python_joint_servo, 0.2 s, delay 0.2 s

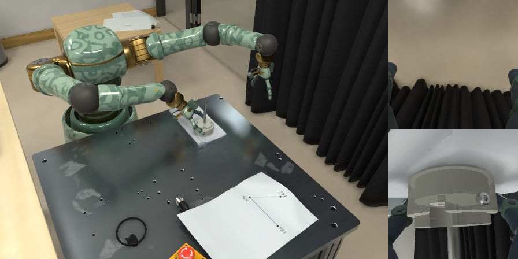R joints 122 -8 -103 91 59 -50 -23, 451 235 20, 45 54 -72, -77 64 0, 55, tips 0 -33 96, 0 32 97. L joints -33 103 64 73 95 -100 -6, 436 475 70, 1 0 -100, -100 2 -1, 83, tips 0 50 96, 0 -49 97. Torso joints 19. Camera 1238 -247 761, -67 38 -63, 50 87 0
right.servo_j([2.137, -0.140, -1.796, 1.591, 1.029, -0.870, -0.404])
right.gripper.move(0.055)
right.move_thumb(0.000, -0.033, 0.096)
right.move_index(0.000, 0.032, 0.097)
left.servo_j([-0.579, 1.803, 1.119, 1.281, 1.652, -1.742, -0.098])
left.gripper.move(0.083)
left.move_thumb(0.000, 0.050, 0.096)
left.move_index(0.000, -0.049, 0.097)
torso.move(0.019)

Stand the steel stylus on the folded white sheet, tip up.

right.gripper.move(0.059)
right.move_thumb(0.000, -0.037, 0.096)
right.move_index(0.000, 0.035, 0.097)
left.move_thumb(0.000, 0.050, 0.097)
